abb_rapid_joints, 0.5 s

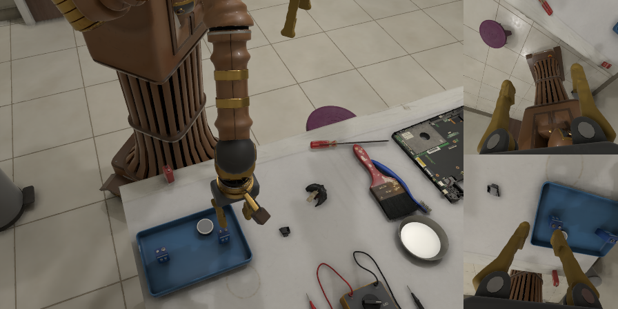R joints 120 -2 -32 97 52 -35 -15, 459 -414 85, 3 -5 -100, -72 -70 1, 40. L joints 119 8 80 86 118 88 -105, 430 -22 324, 0 0 -100, 0 -100 0, 100. Torso joints 315. Camera 595 -742 792, -24 54 -81, 91 42 1
T_ROB_R: MoveAbsJ [119.9,-1.7,-32.2,97.5,51.9,-34.5,-14.8], vmax, fine, tool0;
T_ROB_R: g_MoveTo 40.3;
T_ROB_L: MoveAbsJ [119.3,8.4,80.5,86.0,118.2,87.6,-105.4], vmax, fine, tool0;
T_ROB_L: g_MoveTo 100.0;
Set_torso [315.5];

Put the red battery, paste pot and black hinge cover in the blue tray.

T_ROB_R: MoveAbsJ [106.5,-12.1,-37.6,75.8,52.6,-39.0,12.3], vmax, fine, tool0;
T_ROB_R: g_MoveTo 36.9;
T_ROB_L: MoveAbsJ [119.2,8.4,80.4,86.1,118.2,87.6,-105.3], vmax, fine, tool0;
